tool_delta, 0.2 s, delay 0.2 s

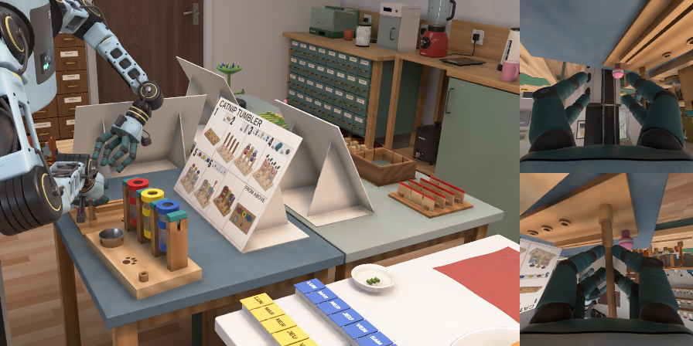R -388 573 1292, -8 61 78, -99 0 -11, 5, tips 18 -8 131, 19 14 131, -19 7 131, -19 -5 131. L -390 547 1466, -45 71 -55, 78 0 -63, 50, tips 19 33 131, 19 -33 131, -19 -33 131, -19 32 131. Base. Camera 661, 1 36 93, 100 -4 0

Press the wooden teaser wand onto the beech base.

R487499484501500501495t500507497i500489496m500492496r500510495 L500500500500500500501t500500500i500500500m500500500r500501500 B500500500
